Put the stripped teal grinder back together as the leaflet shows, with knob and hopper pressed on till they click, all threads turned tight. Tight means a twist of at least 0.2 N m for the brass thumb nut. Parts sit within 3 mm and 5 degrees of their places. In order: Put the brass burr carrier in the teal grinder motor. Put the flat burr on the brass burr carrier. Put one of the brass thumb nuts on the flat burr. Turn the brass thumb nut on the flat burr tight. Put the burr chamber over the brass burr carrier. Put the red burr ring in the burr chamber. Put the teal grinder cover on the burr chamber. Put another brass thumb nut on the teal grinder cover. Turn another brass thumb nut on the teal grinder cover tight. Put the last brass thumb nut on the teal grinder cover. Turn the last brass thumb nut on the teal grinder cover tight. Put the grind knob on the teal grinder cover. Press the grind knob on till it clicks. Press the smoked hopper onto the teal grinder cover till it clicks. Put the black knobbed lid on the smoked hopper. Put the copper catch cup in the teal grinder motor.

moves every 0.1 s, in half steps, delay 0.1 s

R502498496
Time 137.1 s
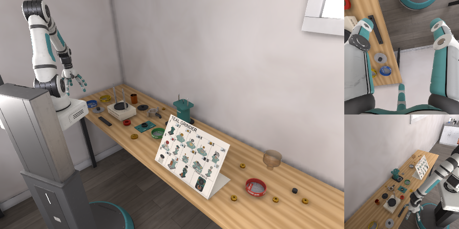C530 R324663627500600500408500539158t500410647i585472647m553573647r447573647l415472647e339532553

Ri502499499l498499499
Ri510497495l490497495
R501498498i519494489l481494489
Ri518494489l482494489
Ri516495489l484495489
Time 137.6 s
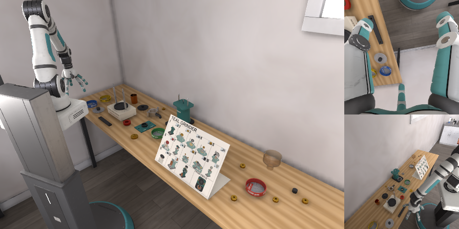C530 R324663627500600500408500539158t500410647i598468640m553573647r447573647l402468640e339532553

Ri512496491l488496491
hold
hold
R504500495
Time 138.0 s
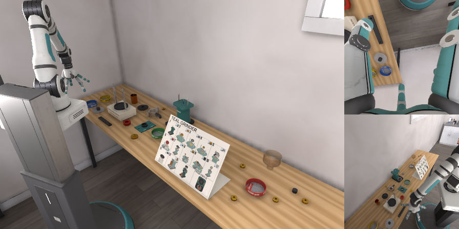C530 R324663627500600500408500539158t500410647i612463630m553573647r447573647l388463630e339532553

R514506493t500504500m498497500r502497500
R526516489t500507500m496494500r504494500
R539524484500502500500t500510500m494492500r506492500
R548530479500504500500t500510500m494492500r506492500
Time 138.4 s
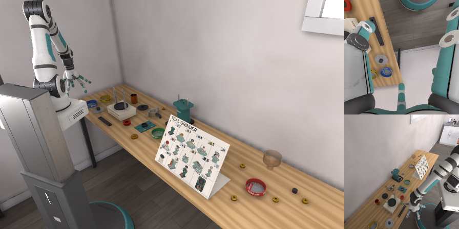C530 R329667625500600500408500539149t500417647i612464630m548567647r452567647l388464630e340532554

R557538478502506501500t500509500m494492500r506492500
R565544475502508501500t500506500m494492500r506492500
R567546474500508500500t500505500m494491500r506491500
R569546474501508498500t500505500m494491500r506491500
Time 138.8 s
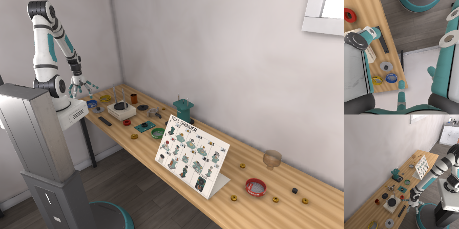C530 R342676621499600500410499544125t500427647i612464630m541556647r459556647l388464630e345534557

R570548473501508498500t500507500m494491500r506491500
R568548472500508500500t500508500m493491500r507491500
R568548472500506500500t500508500m493491500r507491500
R569548474501506498500t500508500m493491500r507491500
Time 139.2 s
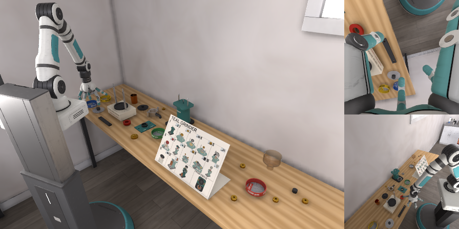C530 R357687615499600500413499549101t500437647i612464630m533546647r467546647l388464630e351537563

R571548475501508498500t500508500m493491500r507491500
R572546473501508498500t500508500m497496500r503496500
R570546473501508498500t500508500m497496500r503496500
R570546473500508500500t500509500m498497500r502497500
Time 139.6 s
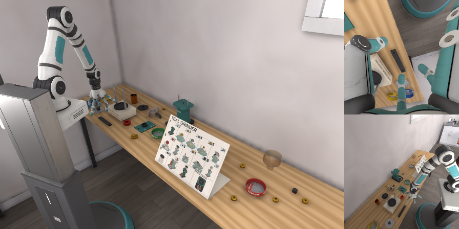C530 R372698610500600500416500554083t500447647i612464630m528538647r472538647l388464630e361543569

R571544475500508500500t500505500
R573542474501508498500t500506500
R572542473501508498500t500504499m498496499r502496499
R571544471500506500500t500513497i499501501m493490497r507490497l501501501
